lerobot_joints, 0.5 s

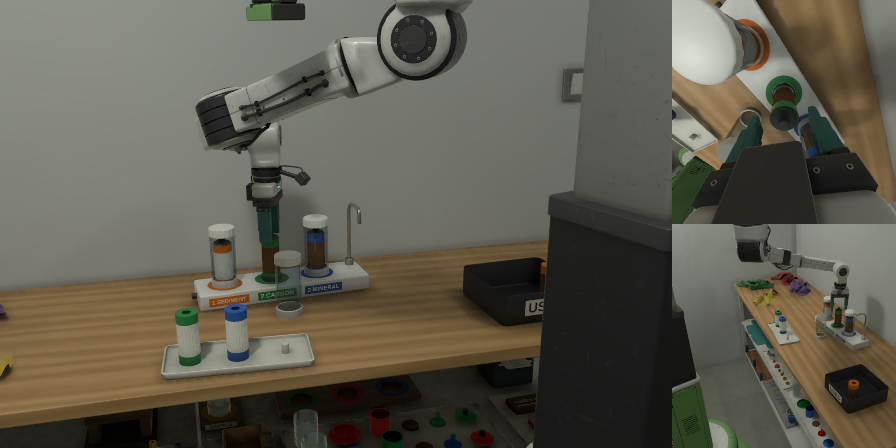R joints -42 70 95 67 -73 -78 -82, 881 31 152, -1 0 -100, 81 -58 0, 66. Torso joints 589. Base. Camera -515 594 613, 85 -45 -28, -47 -88 -2
{"j1.pos": -42.0, "j2.pos": 69.6, "j3.pos": 95.1, "j4.pos": 66.9, "j5.pos": -73.1, "j6.pos": -77.9, "j7.pos": -81.8, "grip.pos": 71, "t1.pos": 589.5, "forward.pos": 0.0, "left.pos": 0.0, "turn_left.pos": 0.0}

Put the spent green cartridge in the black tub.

{"j1.pos": -41.1, "j2.pos": 66.8, "j3.pos": 95.4, "j4.pos": 63.6, "j5.pos": -71.2, "j6.pos": -75.5, "j7.pos": -80.3, "grip.pos": 58, "t1.pos": 589.5, "forward.pos": 0.0, "left.pos": -0.1, "turn_left.pos": 0.0}
